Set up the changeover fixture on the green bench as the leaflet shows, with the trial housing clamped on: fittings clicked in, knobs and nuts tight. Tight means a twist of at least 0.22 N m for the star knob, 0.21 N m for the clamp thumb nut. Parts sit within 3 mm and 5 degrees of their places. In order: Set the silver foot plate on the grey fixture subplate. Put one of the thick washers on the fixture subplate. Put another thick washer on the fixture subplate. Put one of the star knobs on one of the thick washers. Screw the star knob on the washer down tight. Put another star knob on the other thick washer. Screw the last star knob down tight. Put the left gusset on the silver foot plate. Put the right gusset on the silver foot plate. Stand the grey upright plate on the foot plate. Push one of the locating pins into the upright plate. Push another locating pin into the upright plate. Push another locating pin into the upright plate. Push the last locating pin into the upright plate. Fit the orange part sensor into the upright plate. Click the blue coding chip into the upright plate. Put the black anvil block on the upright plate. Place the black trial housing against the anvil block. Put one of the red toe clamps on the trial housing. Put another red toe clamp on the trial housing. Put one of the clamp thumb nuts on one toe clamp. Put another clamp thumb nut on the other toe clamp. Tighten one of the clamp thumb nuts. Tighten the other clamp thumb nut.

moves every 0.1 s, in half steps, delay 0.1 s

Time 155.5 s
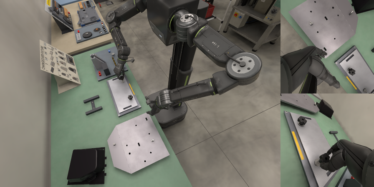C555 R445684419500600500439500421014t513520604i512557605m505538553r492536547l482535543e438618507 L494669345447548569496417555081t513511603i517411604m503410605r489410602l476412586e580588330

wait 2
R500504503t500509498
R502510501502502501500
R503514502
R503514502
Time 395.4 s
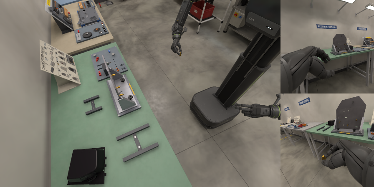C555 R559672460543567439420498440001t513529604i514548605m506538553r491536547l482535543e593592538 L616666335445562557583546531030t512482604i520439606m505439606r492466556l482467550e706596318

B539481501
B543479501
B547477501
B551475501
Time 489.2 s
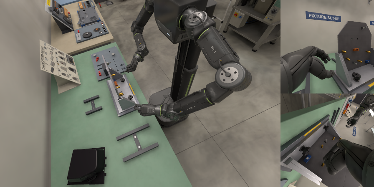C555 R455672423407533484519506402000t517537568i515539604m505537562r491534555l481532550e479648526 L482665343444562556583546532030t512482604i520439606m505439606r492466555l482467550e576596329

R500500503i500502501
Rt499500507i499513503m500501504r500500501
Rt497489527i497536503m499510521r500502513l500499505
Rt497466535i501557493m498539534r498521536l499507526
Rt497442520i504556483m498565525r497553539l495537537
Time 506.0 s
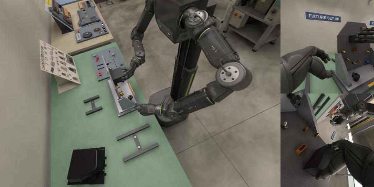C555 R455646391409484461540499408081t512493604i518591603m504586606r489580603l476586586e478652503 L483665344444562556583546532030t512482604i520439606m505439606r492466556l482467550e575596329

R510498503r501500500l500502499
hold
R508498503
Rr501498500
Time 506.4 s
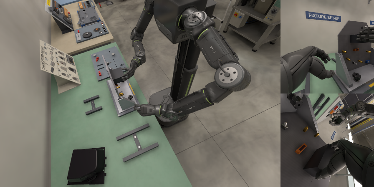C555 R455646391409484461540499408081t513494604i518591603m504586606r489581603l476589585e478652504 L482665343445562556583546532030t512482604i520439606m505439606r492466555l482467550e576596329

hold
hold
Rr501501500
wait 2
R504500501t500527502i499484504m500492500
R503500500t500499500i500499500m500499500r500499500
Ri500501500m500501500r500501500l500501499
R506500502t500500501i500501499m500501500l500502499
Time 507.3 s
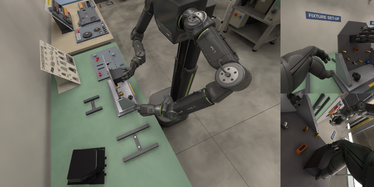C555 R455646391409484461539499408081t513491603i518592603m504587605r489581603l476588585e479652504 L482665343444562556583546532030t512482604i520439606m505439606r492466555l482467550e576596329

R520500507t500501501i500501499m500502500r500503500l500503498
R540500516t500501500i500501498m500503499r500503500l500503498
R565500529t500495498i500508494m500509496r500513496l500507494
R582498536t499490494i500513491m499508495r500514495l500508493e532516520
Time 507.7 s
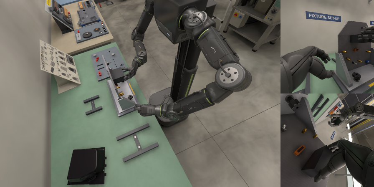C555 R459646392409484461540499408081t513488603i518593603m504590605r489585603l476592583e480653504 L482665343444562556583546532030t512482604i520439606m505439606r492466555l482467550e576596329

R581498535t500492496i500509494l500505496e532514520
R565498529i499500499r501505498l500501499e527512514
R541500519i499495503m500501500l500498502
Rt500501500m500501500l500497503
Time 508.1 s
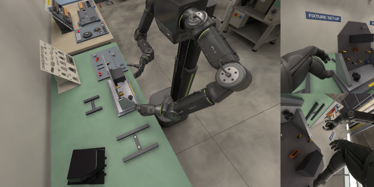C555 R471646397409484461540499408081t513480599i518601597m503597601r489598598l476598578e485656508 L483665343444562556583546532030t512482604i520439606m505439606r492466555l482467550e576596329

hold
hold
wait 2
Lt500503501i500496501m500498500r500500501
Lt500511502i500487502m500491501r500502510l500501504
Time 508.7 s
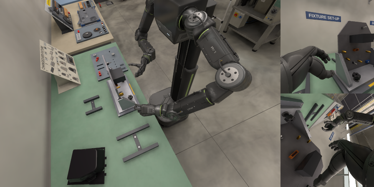C555 R473646398409484461539499408081t513481599i517598600m503598601r490598598l476595580e486656509 L482665343444562556583546532030t512482604i520439606m505439606r492466556l482467550e576596329

Lt500521501i499479500m499481501r498492532l500499522
Lt501524498i498479498m498476500r497461545l497480538
Li498484497m498480499r496446535l494454534
Lr499453514l494450515
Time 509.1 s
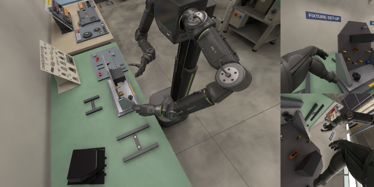C555 R473646398409484461539499408081t513481599i517598600m503598601r490598598l476595580e486656509 L482665343444562556583546532075t513505605i518416606m504418607r489447598l481460582e576596329

Lt500504499r501479500
Lr501491498l500486495
Ll500493496
Rt500501501i500498501 Ll500495497
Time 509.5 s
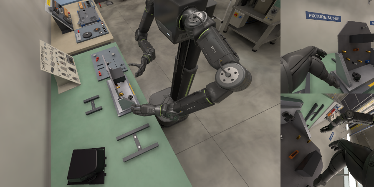C555 R473646398409484461539499408081t513481599i517598600m503598601r490598598l476595580e486656509 L482665343444562556583546532081t513511603i518411604m503411606r489412603l477416588e576596329

Rt500504502i500496502m500498501r500499501
Rt500506503i500494503m500495503r500496502l500498502
Rt500507503i500494503m500493504r500493503l500495504
Ri500495503r500493503l500494505
Rm500496502
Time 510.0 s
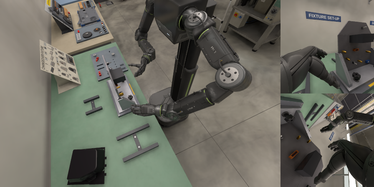C555 R473646398409484461539499408081t512486602i517592603m504593603r490594600l476593582e486656509 L482665343444562556583546532081t513511603i518411604m503411606r489410602l477414587e576596329

Rl500497502
hold
hold
hold
hold
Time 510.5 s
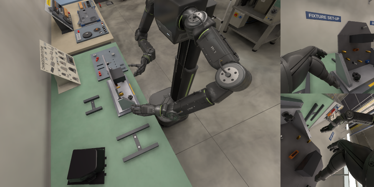C555 R473646398409484461539499408081t512489603i517589604m504589605r490590602l476588586e486656509 L482665343444562556583546532081t513511603i518411604m503411606r489410602l477414587e576596329

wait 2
B500501500
B499505501
B498512502
B498519502
B497526503
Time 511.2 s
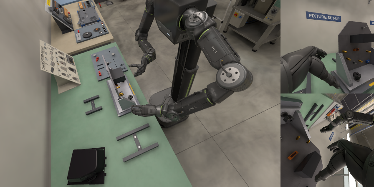C555 R474646396409484461540499408081t512489603i517589604m504589605r490590602l476588586e487656506 L484665342444562555583546532081t513511603i518411604m503411606r489410602l477414587e577596327

B495532504
B494538505
B494543505
B493548506
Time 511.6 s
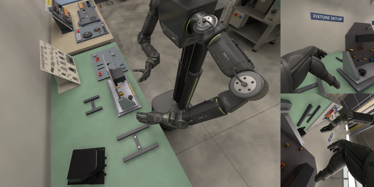C555 R481646383410484460541499409081t512489603i517589604m504589605r490590602l476588586e494656494 L492665329444562555583546533081t513511603i518411604m503411606r489410602l477414587e586596316

B493552507
B492556507
B492559507
B491560507
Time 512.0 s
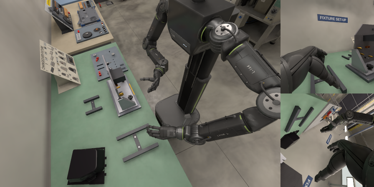C555 R494646363411484458542499409081t512489603i517589604m504589605r490590602l476588586e504656474 L506665309443562554582546535081t513511603i518411604m503411606r489410602l477414587e600596297

B491561508
B491562508
B491561508
B491559507
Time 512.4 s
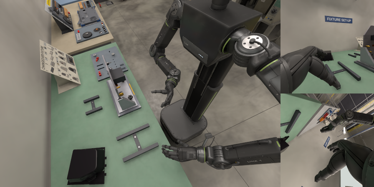C555 R511646339412484456544499410081t512489603i517589604m504589605r490590602l476588586e518656450 L523665285441562552581546536081t513511603i518411604m503411606r489410602l477414587e617596275

B492557507
B493554507
B493551506
B493546506
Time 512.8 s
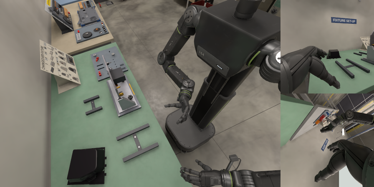C555 R526646316412484454546499411081t512489603i517589604m504589605r490590602l476588586e531656428 L540665263440562551580546538081t513511603i518411604m503411606r489410602l477414587e634596255

B494541505
B495535505
B496529504
B497523503
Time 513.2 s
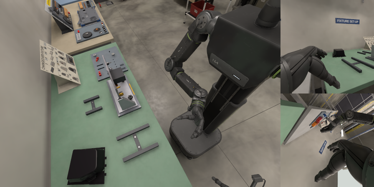C555 R538646300413484453548499412081t512489603i517589604m504589605r490590602l476588586e541656412 L552665247439562550580546540081t513511603i518411604m503411606r489410602l477414587e646596241

B498516501
B499509501
hold
hold
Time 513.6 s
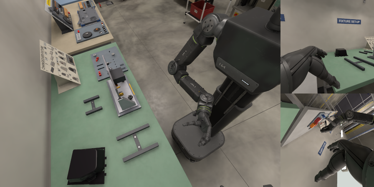C555 R542646293413484452548499412081t512489603i517589604m504589605r490590602l476588586e545656406 L557665240439562550579546540081t513511603i518411604m503411606r489410602l477414587e652596235

hold
hold
hold
hold
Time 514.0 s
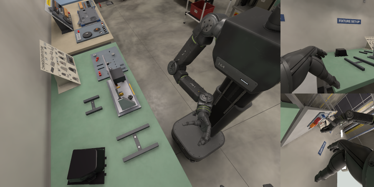C555 R542646294413484452548499412081t512489603i517589604m504589605r490590602l476588586e545656405 L557665241439562550579546540081t513511603i518411604m503411606r489410602l477414587e652596235

hold
hold
hold
hold
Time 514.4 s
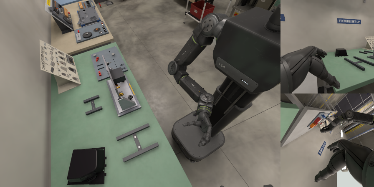C555 R542646293414484452548499412081t512489603i517589604m504589605r490590602l476588586e545656405 L557665240439562550579546540081t513511603i518411604m503411606r489410602l477414587e652596235

R500500503
R500510503e500510500 L500508503e498510499
R500524503e500526500 L500524503e498526499
R500538503e498540499 L500538503e500540500
